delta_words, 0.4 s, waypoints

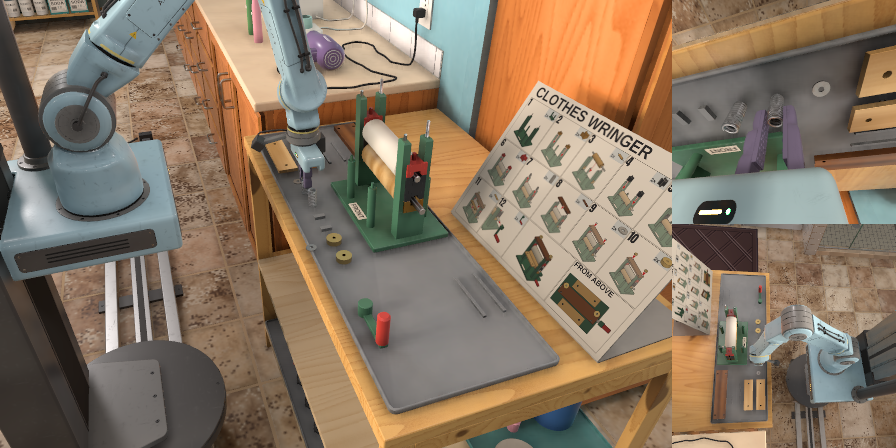R -63 601 1008, 0 100 0, -33 0 94, 17. Base. Camera 644, 0 58 81, 100 -1 0

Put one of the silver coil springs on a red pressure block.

R right 15 up 44 near 12 close 10 B500500500
